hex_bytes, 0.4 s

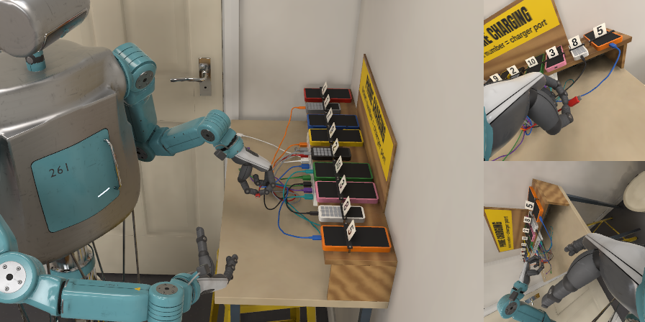R -51 871 951, 8 -21 98, 58 80 12, 96, tips 15 -12 123, 21 106 124, 4 106 125. L 49 938 1222, 6 96 -29, -98 0 -20, 0, tips 18 -38 107, 22 -51 108, 7 -44 68. Base. Camera 1072, 0 56 83, 100 0 0

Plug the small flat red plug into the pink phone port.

8008008008008008000008008008008008008008008008008416957E39CB81927EFF98007D47E980581F7E6800800800800800800
